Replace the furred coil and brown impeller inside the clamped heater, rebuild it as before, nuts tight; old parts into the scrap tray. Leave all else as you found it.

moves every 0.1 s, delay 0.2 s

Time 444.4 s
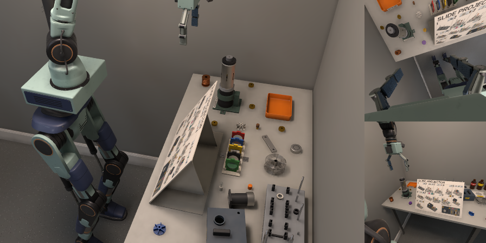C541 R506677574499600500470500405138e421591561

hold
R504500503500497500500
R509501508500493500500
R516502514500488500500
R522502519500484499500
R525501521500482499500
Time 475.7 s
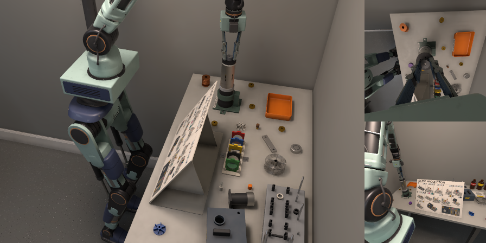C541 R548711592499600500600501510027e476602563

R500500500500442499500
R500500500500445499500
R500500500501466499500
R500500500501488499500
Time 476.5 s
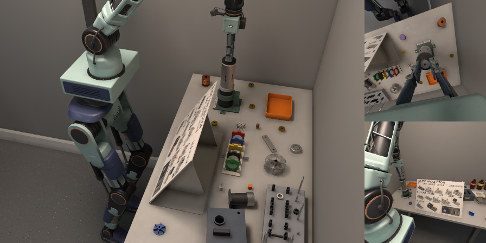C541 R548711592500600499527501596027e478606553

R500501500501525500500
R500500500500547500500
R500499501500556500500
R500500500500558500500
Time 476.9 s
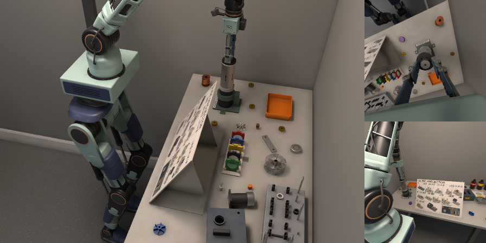C541 R548711592500600500551500586041e477604556

R500500500501559501500
R500500500501559501500
R501499500500558500500
R500500500500558500500
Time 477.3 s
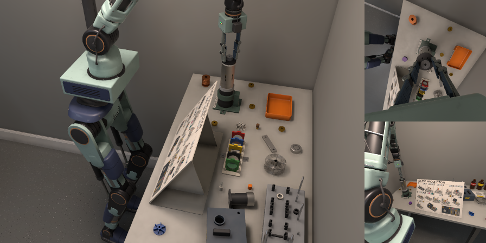C541 R548711592500600500597500525041e476603561

R500500500500558500500
R500500500500558501500
R500500500500560501500
R500500500500560500500
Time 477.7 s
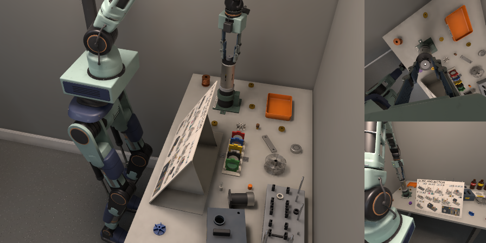C541 R548711592500600500581500441041e474601567

R500499500500558500500
R500500500500558500500
R500500500500559500500
R500500500500559500500
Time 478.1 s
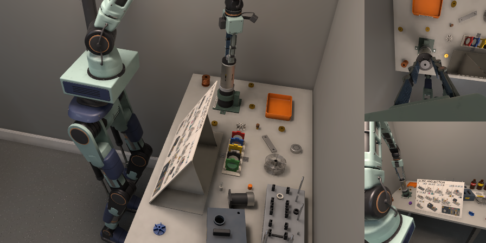C541 R548711592500600500505500400041e473600573

R500499500500558500500
R500500500500558500500
R500500500500558500500
R500500500500559500500
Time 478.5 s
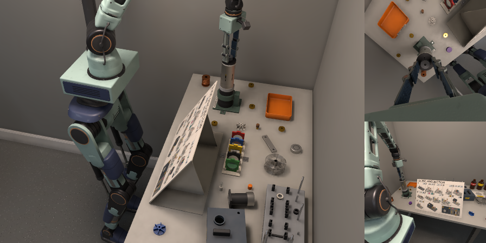C541 R548711592500600500424500435041e472600578

R500500500500558500500
R500500500500558500500
R500500500500559500500
R500500500500555499500
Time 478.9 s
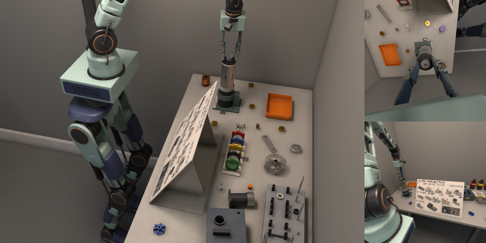C541 R548710592500600500401500517041e471600584

R500500500500533499500
R499500500500512500500
hold
hold
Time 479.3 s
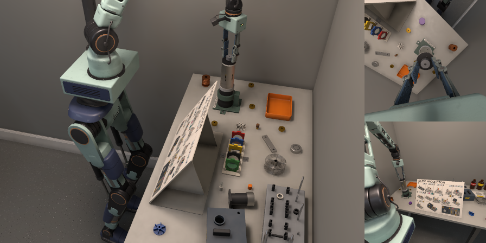C541 R548710592500600500439500579041e470601588

R500500500500499500460
hold
R500500500500500500500
hold
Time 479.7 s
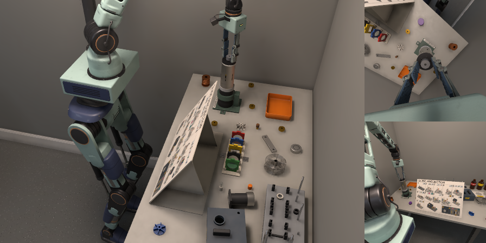C541 R548710592500600500440500580038e470601588

hold
hold
R501500500500496500500
R501500500500475500500
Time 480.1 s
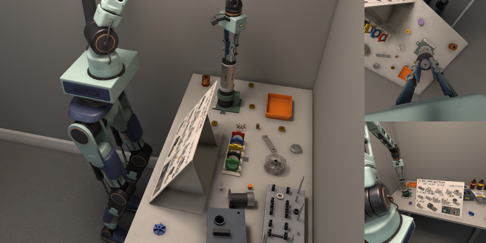C541 R548710592500600500440500580027e470601588

R500499500500453500500
R500499500500444500500
R500499500500442500500
R500499500500441500500
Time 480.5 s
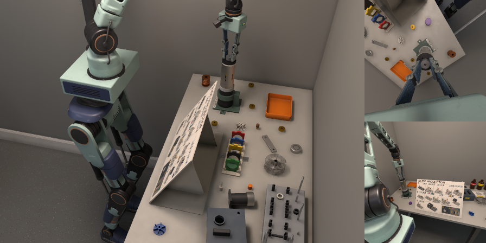C541 R548710592500600500415500552027e471601586

R500499500500442500500
R500499500500442500500
R500499500499441500500
R500499500499441500500
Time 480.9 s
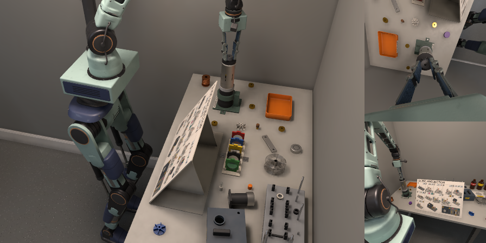C541 R548710592500600500405500468027e471600580

R500498500500442500500
R500498500500442500500
R500498500500441500500
R500498500500442500500
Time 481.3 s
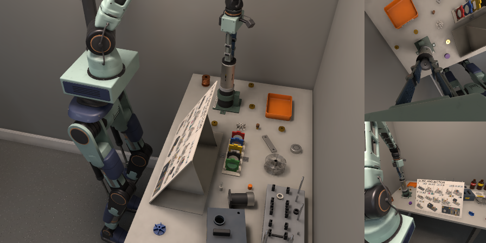C541 R548710592500600500466500406027e472600575

R500498500499441499500
R500498500499441499500
R500498500500441499500
R500498500500441499500
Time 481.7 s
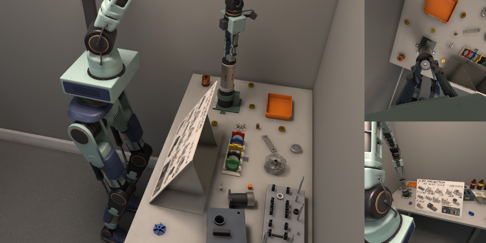C541 R548710592500600500552500415027e474601570

R500497500499441499500
R500497500500440499500
R500498500500441499500
R500501499500442500500
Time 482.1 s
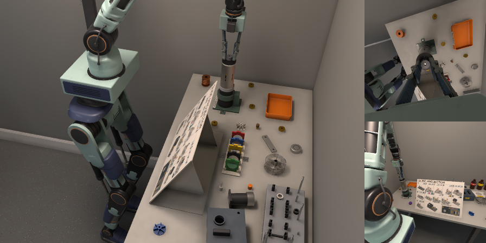C541 R548710592500600500600500499027e475602563

R500501500500441500500
R500500500500441500500
R500500500500445499500e505507482
R500500500500466499500
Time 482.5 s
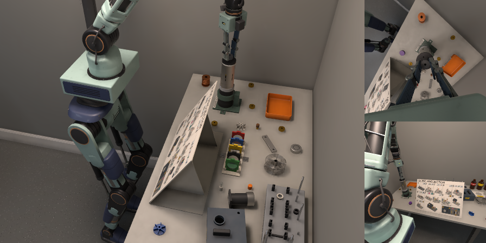C541 R548710592500600500572500569027e476603558

R500500500500489500500
R500500500
R500500500500500500500
hold
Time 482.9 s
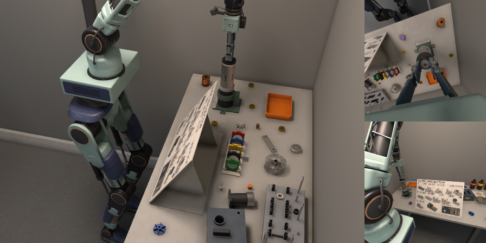C541 R548709592500600500528500596027e478605553

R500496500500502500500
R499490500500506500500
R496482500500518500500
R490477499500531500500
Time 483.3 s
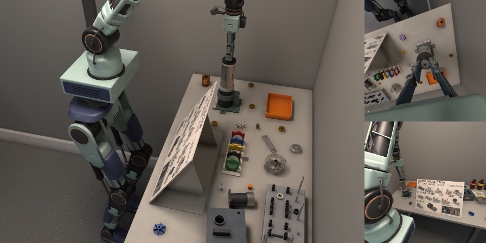C541 R548709592500600500529500596027e477605553

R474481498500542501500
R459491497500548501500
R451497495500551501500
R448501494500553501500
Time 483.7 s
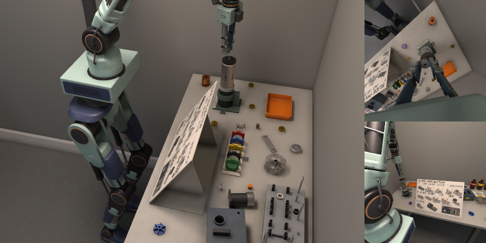C541 R543701591500600500566500575028e469598557

R452506495500554501500
R457511496501554501500
R466519497501554502500
R473528497501555502500
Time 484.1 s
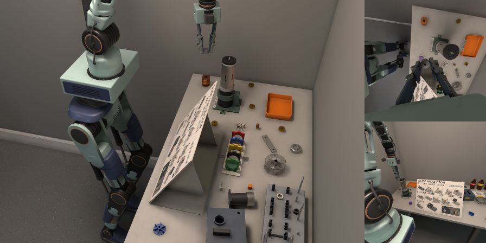C541 R521701589501600500600499504027e447589566

R482537498500555501500
R489543499500554500500
R495549500500554500500
R498553501501554500500
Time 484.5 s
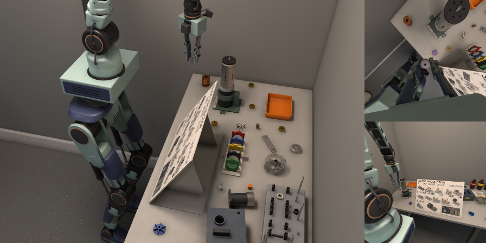C541 R509713588500600500570500429027e444588568

R500553501501550500500
R500554500500545500500
R499555500500528500500
R499554500
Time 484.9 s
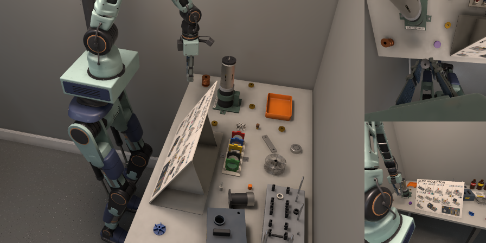C541 R507736588500600500499500400027e461594568

R500552500
R501546500
R500536500
R500522500
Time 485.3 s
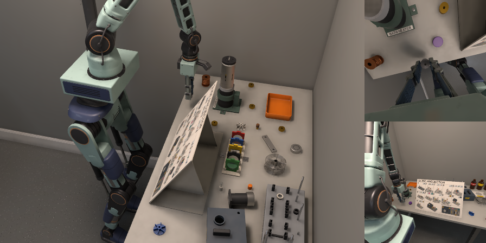C541 R507762588499600500475500403027e486611577

R500511500
R500505500
R500503500
hold
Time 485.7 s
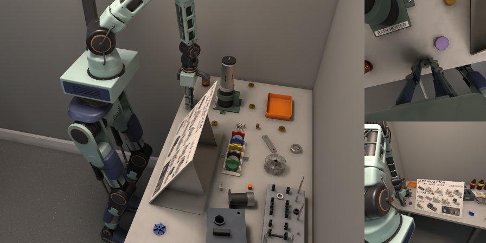C541 R507771588500600500475500403027e490616581

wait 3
R500503500
hold
hold
R500503500500500500513
R500502500
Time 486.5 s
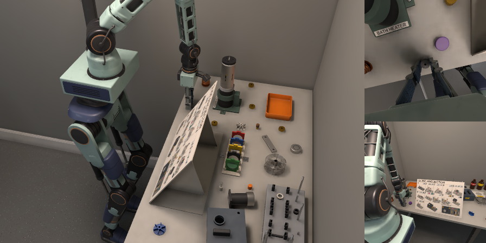C541 R507771588500600500475500403027e491616581

hold
hold
hold
hold
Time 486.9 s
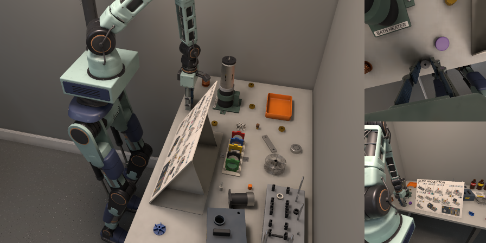C541 R507771588500600500475500403039e491616581

hold
R500493500
R500483500
R499467500
R500455500500500500533
R501448500
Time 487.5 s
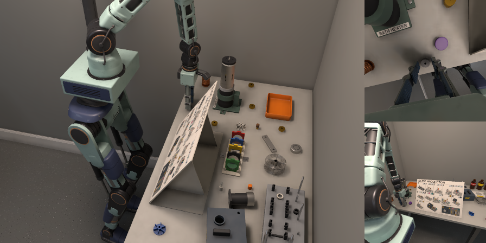C541 R507766588500600500475500403040e485610578

R500445500500498500500e454469477
R500445500500496500500e452473481
R501444499500493501500e451476489
R501444500500492501500e453480496
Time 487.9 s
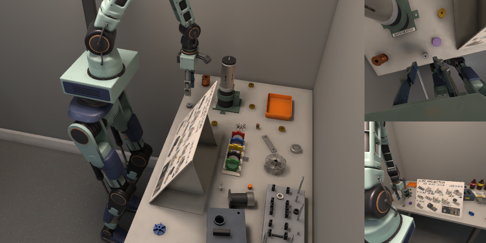C541 R507746588501600500476500403057e470599571

R502444501500492501500
R509446501500491501500
R520451502500490501500
R535463504500490500500
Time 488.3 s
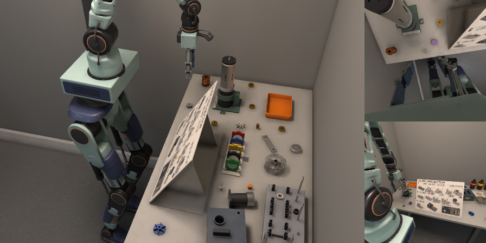C541 R508722588501600500487500401073e449590569

R547476505500490500500
R553489505500491501500
R554497505500492501500
R553502505500493500500
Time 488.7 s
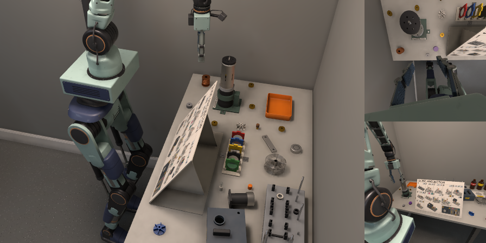C541 R524705590500600500503500400073e455591567

R548505505500493499500
R532514504500494499500
R517521502501495498500
R507520501501497498500
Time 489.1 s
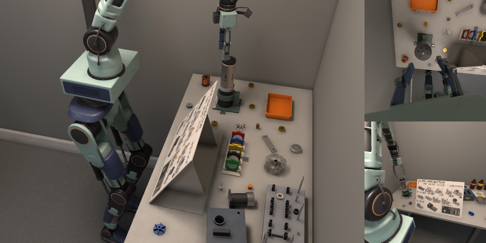C541 R544705592499600500513500401073e470598566

R501513499
R499507500
hold
hold
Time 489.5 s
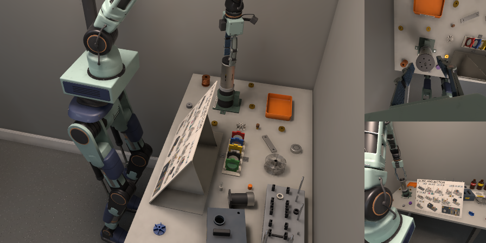C541 R548713592500600500518500402073e476602566

R500500500500500500460
R500500500500500500460
R500500500500500500460
R500500500500500500460
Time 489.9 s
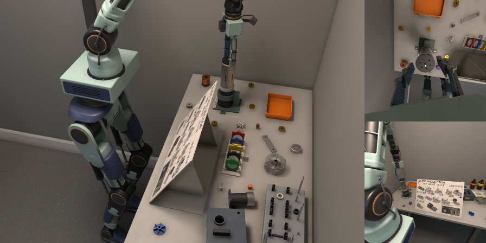C541 R548714592500600500518500402071e476602566

R500500500500500500490
R500500500500500500490
R500500500500500500490
hold
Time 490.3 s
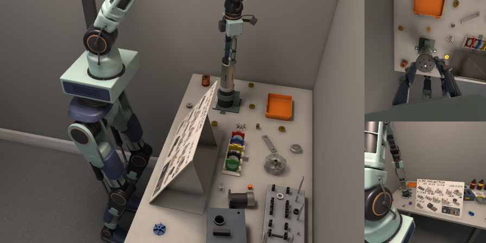C541 R548714592500600500518500402058e476602566

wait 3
R500494500
R500487500
R498476500
R494470500
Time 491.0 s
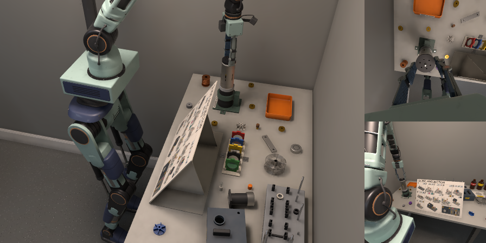C541 R548713592500600500518500402058e475602566

R482475502
R469487503
R459500503
R454511504
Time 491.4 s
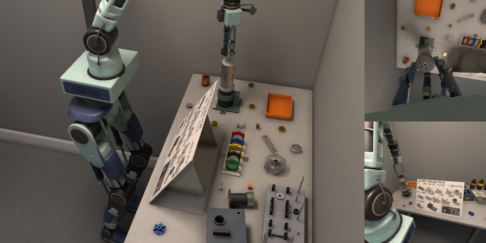C541 R545702592500600500518500402058e468598566

R460525503
R470537503
R482546502
R492549501
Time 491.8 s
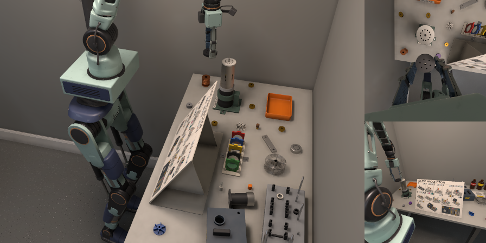C541 R526707594501600500518500402058e456592568

R497551500
R499551500
R499552500
R501551500
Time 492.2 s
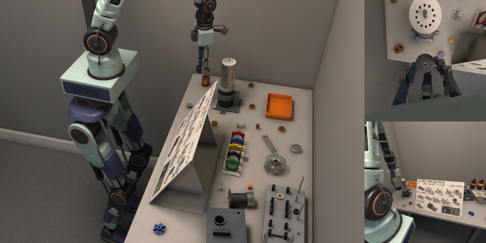C541 R521731594500600500518500402058e470598569

R500550500
R499550500
R500547500
R500542500
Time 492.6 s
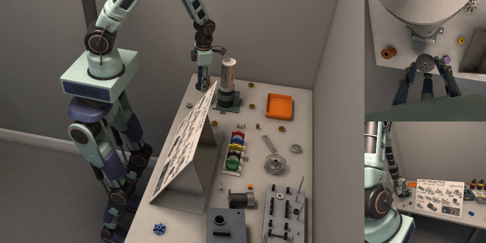C541 R521751594500600500518500402058e482607572

R500530500
R500518500
R500509500
R500504500
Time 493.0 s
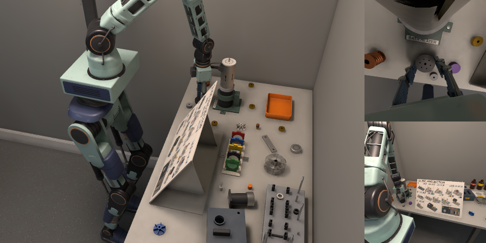C541 R521770594500600500518500402058e493618577

R500504500
hold
hold
R500503500500500500513
R500502500
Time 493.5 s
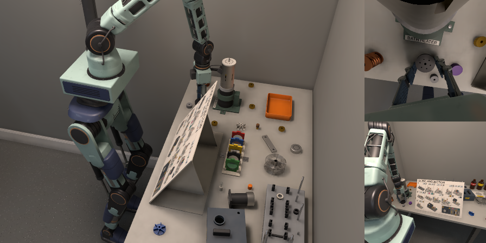C541 R521771594500600500518500402058e494620579

hold
hold
hold
hold
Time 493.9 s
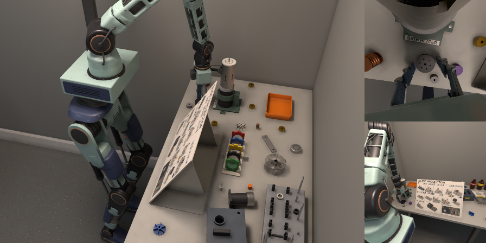C541 R521772594500600500518500402070e494620579

hold
R500494500
R500485500e492490489
R500470500e484480484
R500459500e476473484
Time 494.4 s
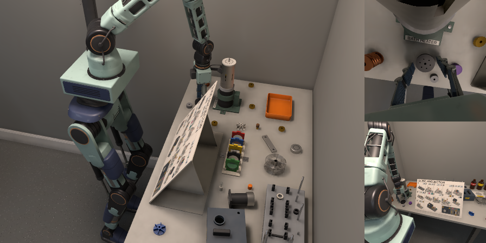C541 R521769594500600500518500402071e493618577

R500452500e470470484
R500450500e467472486
R501448500
R500449500
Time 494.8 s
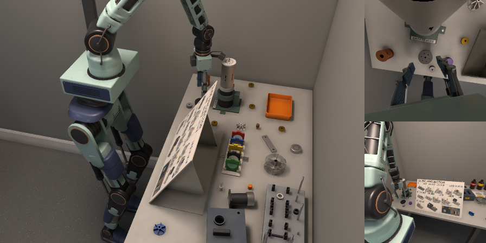C541 R521749594501600500518500402071e480605570

R500449500
R501449500
R504450500
R509451500
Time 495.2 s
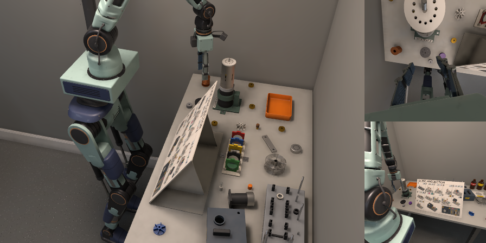C541 R521729594501600500518500402071e468597568

R521457499
R533464498
R543479496
R547492496
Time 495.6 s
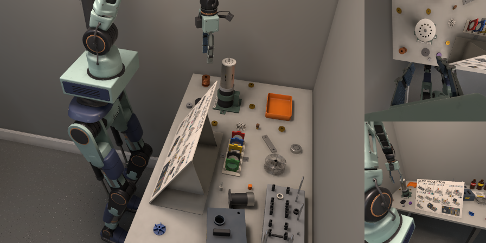C541 R528709594501600500518500402071e457592567

R541505497
R529514498
R515518499
R506519499
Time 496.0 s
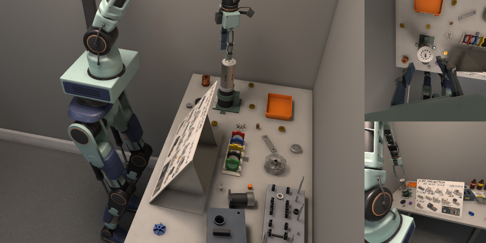C541 R546707592499600500518500402071e470598566

R501515500
R499511500
R500507500
R500503500
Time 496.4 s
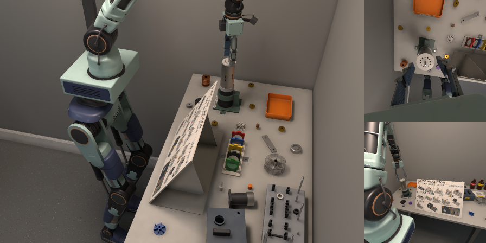C541 R548714592500600500518500402071e476602565

hold
R499500500500500500460
R500500500500500500460
R500500500500500500460
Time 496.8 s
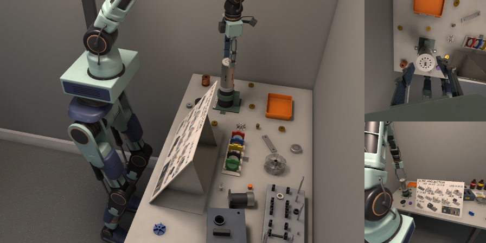C541 R548715592500600500518500402071e476603565

R500500500500500500460
R500500500500500500490
R500500500500500500490
R500500500500500500490
